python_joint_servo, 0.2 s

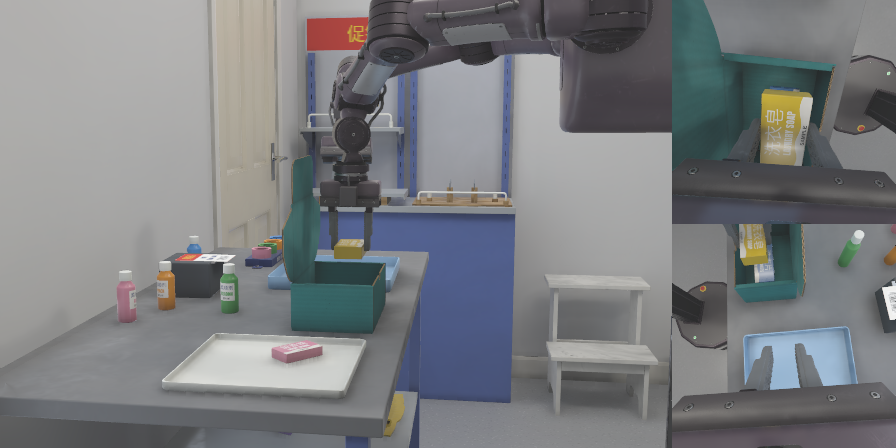R joints 94 36 -114 49 -70 46 9, 602 -273 216, -7 50 -86, 99 15 0, 26. L joints 88 -3 -111 62 -70 7 76, 520 -43 135, 1 0 -100, -99 -15 -1, 51. Torso joints 851. Base. Camera 95 1407 388, 30 -94 -14, -95 -30 -1
right.servo_j([1.632, 0.630, -1.994, 0.862, -1.213, 0.806, 0.158])
right.gripper.move(0.026)
left.servo_j([1.536, -0.055, -1.939, 1.086, -1.222, 0.127, 1.322])
left.gripper.move(0.051)
torso.move(0.851)
base.move(0.000, 0.000, 0.000)

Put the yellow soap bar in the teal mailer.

right.servo_j([1.632, 0.629, -1.995, 0.860, -1.213, 0.807, 0.158])
left.servo_j([1.491, -0.072, -1.963, 1.039, -1.189, 0.113, 1.302])
left.gripper.move(0.047)
